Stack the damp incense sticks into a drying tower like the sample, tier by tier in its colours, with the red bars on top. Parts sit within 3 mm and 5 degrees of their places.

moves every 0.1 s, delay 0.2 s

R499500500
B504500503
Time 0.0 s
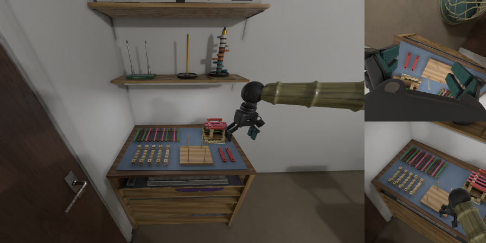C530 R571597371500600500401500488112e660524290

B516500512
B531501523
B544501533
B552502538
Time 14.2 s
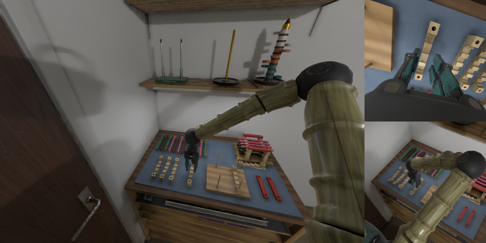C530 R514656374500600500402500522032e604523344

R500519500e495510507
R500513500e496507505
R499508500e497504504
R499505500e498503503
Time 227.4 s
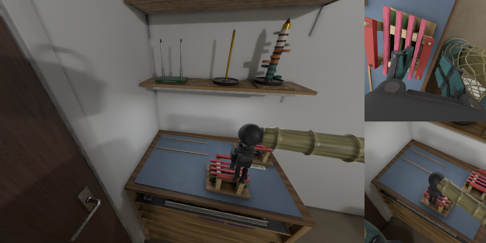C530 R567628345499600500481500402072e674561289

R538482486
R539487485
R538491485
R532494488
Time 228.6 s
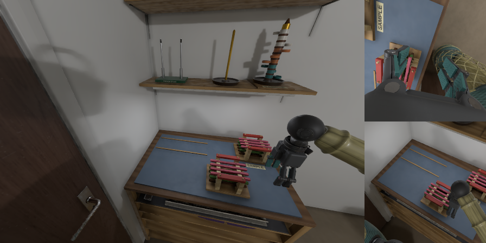C530 R600614334499600500481500402080e685589254

hold
hold
hold
hold
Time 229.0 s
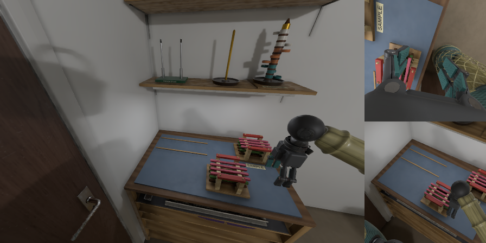C530 R600614333500600500481500402080e685589254

hold
hold
hold
hold
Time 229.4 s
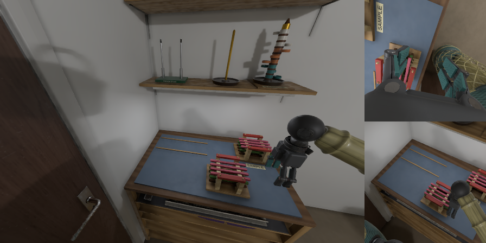C530 R600614333500600500481500402080e685589254

done
